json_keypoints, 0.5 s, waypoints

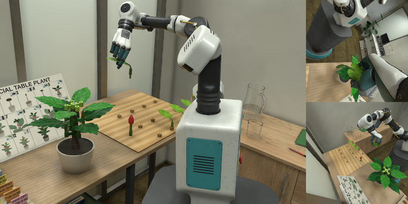R 433 -366 414, 28 14 -95, -43 90 0, 22, tips 15 20 124, 15 69 125, 6 45 64, -10 42 57, -22 41 52. Base. Camera -45 852 823, 24 -89 -40, -96 -28 6
{"arm": {"points": [399.6, -382.7, 527.8, 442.2, -385.0, 413.7, 424.3, -347.6, 413.8], "thumb": [14.5, 20.1, 124.1], "index": [15.0, 68.8, 124.7], "middle": [6.5, 44.6, 64.2], "ring": [-9.9, 42.1, 57.0], "little": [-21.8, 41.5, 52.0]}, "base": [0.0, 0.0, 0.000]}

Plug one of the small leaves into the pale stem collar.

{"arm": {"points": [400.1, -382.1, 527.9, 439.4, -377.6, 413.8, 428.1, -353.9, 413.9], "thumb": [14.3, 25.7, 122.8], "index": [15.6, 63.2, 123.9], "middle": [6.5, 44.6, 64.1], "ring": [-10.0, 41.8, 57.2], "little": [-21.1, 40.7, 52.9]}, "base": [20.4, -11.6, 0.291]}
